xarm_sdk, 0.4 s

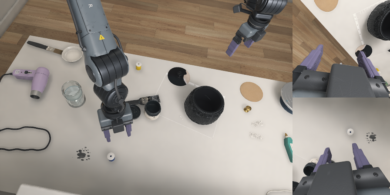R 457 -606 156, 23 -7 -97, -23 -97 1, 58. L 391 -21 220, 0 0 -100, 0 -100 0, 94. Base. Camera 659 -675 799, -38 30 -88, 51 86 8
right.set_servo_cartesian([456.6, -606.4, 156.4, 179.1, -13.9, -12.9])
right.set_gripper_position(524)
left.set_servo_cartesian([391.1, -20.8, 219.5, 179.9, -0.1, 0.0])
left.set_gripper_position(850)
base.move(0.0, 0.0, 0.0)

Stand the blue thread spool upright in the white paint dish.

right.set_servo_cartesian([481.9, -648.1, 91.9, 179.6, -20.8, -19.2])
left.set_servo_cartesian([391.3, -20.6, 219.6, 179.9, -0.1, 0.0])
base.move(-0.1, -0.2, 0.0)
